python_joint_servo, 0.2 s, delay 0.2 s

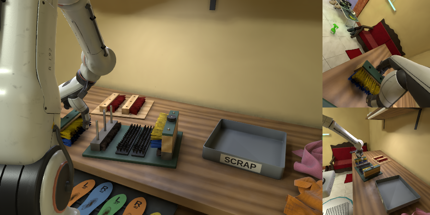R joints -22 15 116 42 51 -141, 509 313 44, 26 6 -96, -24 97 0, 76, tips 22 18 176, 34 115 178, 9 115 178, -14 59 82, -32 58 74. Torso joints 461. Base. Camera -147 -295 461, 86 35 -38, 39 -92 4
arm.servo_j([-0.376, 0.265, 2.022, 0.740, 0.882, -2.457])
arm.gripper.move(0.076)
arm.move_thumb(0.022, 0.018, 0.176)
arm.move_index(0.034, 0.115, 0.178)
arm.move_middle(0.009, 0.115, 0.178)
arm.move_ring(-0.014, 0.059, 0.082)
arm.move_little(-0.032, 0.058, 0.074)
torso.move(0.461)
base.move(0.000, 0.000, 0.000)

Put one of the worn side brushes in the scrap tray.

arm.servo_j([-0.351, 0.147, 1.962, 0.559, 1.034, -2.325])
arm.gripper.move(0.085)
arm.move_thumb(0.022, 0.013, 0.176)
arm.move_index(0.034, 0.119, 0.178)
arm.move_middle(0.009, 0.119, 0.178)
arm.move_ring(-0.014, 0.058, 0.090)
arm.move_little(-0.030, 0.056, 0.084)
